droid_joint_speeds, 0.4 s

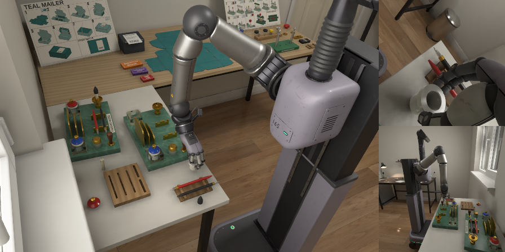R joints 130 13 -14 126 -117 40 2, 310 -161 48, 0 0 -100, -11 99 0, 34, tips 13 16 104, 20 63 105, 5 63 105, -8 34 53. Torso joints 749. Base. Camera 686 493 854, -35 -67 -65, -90 42 6

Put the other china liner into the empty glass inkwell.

[0.61, -0.15, -0.39, 0.25, 0.05, 0.27, 0.47, 0.76, 0.000, 0.003, 0.000, 0.000, -0.008, -0.003, 0.000, -0.007, -0.001, 0.000, 0.000, -0.004, 0.000, 0.000, 0.000, 0.000]
